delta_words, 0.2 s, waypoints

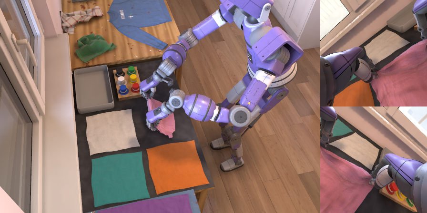R -74 1318 1117, -4 100 -1, -98 -4 -22, 0, tips 15 33 124, 21 48 125, 4 48 126, -13 47 122. L -39 1318 940, -4 100 -1, 98 4 21, 0, tips 14 -33 124, 21 -47 125, 4 -48 126, -13 -47 121. Base. Camera 1392, 0 78 63, 100 1 0

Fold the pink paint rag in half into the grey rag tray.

R right 1 up 31 tipleft 1 open 1t506545476i496474485m502485492r500500500 L right 3 up 31 away 1 ccw 1 tipleft 1t507458477i497523487m502515491r500500500 B500500500
